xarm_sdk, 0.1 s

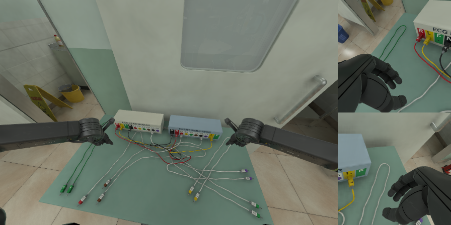R 432 -313 172, 1 31 -95, 48 -83 -27, 19, tips 13 23 105, 19 55 105, 5 55 106, -9 33 56, -18 33 50. L 433 306 174, 1 -30 -95, -48 -84 26, 19, tips 12 -23 104, 20 -55 105, 5 -55 105, -8 -34 55, -18 -32 50. Base. Camera 133 -7 695, 70 1 -71, 1 -100 0
right.set_servo_cartesian([431.9, -313.5, 172.2, -164.3, -9.1, 27.5])
right.set_gripper_position(203)
right.move_thumb(12.5, 23.4, 104.8)
right.move_index(19.4, 55.2, 105.2)
right.move_middle(5.1, 55.2, 105.5)
right.move_ring(-8.6, 33.4, 55.8)
right.move_little(-17.6, 33.0, 50.1)
left.set_servo_cartesian([432.9, 306.0, 173.8, 165.0, -8.7, -27.7])
left.set_gripper_position(201)
left.move_thumb(12.2, -23.2, 104.5)
left.move_index(20.3, -54.8, 105.5)
left.move_middle(5.0, -54.9, 105.1)
left.move_ring(-8.5, -34.1, 55.3)
left.move_little(-17.9, -32.2, 49.7)
base.move(0.0, 0.0, 0.0)

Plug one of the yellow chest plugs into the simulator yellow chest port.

right.set_servo_cartesian([432.9, -310.3, 172.9, -164.5, -9.0, 27.5])
right.move_thumb(12.7, 23.5, 104.8)
right.move_index(19.6, 55.3, 104.9)
right.move_middle(5.1, 55.4, 105.2)
right.move_ring(-8.7, 33.3, 55.6)
right.move_little(-17.7, 33.1, 49.9)
left.set_servo_cartesian([433.8, 309.4, 172.3, 164.8, -8.8, -27.6])
left.set_gripper_position(202)
left.move_thumb(11.7, -23.6, 104.1)
left.move_index(20.3, -54.7, 105.5)
left.move_middle(5.0, -54.9, 105.8)
left.move_ring(-8.5, -33.9, 54.6)
left.move_little(-17.6, -32.3, 49.8)
base.move(0.2, 0.9, 0.0)
